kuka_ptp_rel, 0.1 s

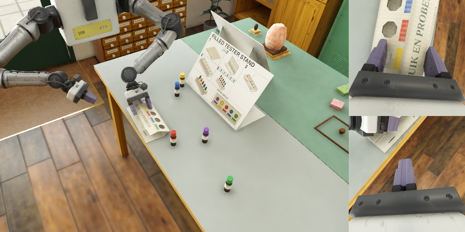R joints 63 61 -78 125 43 -32 -144, 512 -167 109, 62 62 -48, 70 -71 0, 0. L joints 91 16 -114 95 -141 67 101, 618 25 44, 71 1 -70, 1 -100 0, 68. Torso joints 302. Base. Camera 1516 -334 986, -60 36 -72, 50 86 1

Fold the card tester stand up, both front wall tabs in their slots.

R: PTP_REL {A1 -0.54, A2 -3.76, A3 -0.11, A4 -3.00, A5 -1.72, A6 -0.53, A7 0.58}
L: PTP_REL {A1 0.08, A2 0.59, A3 -0.02, A4 0.42, A5 -0.12, A6 -0.11, A7 -0.11}
L: GRIP(66.1)
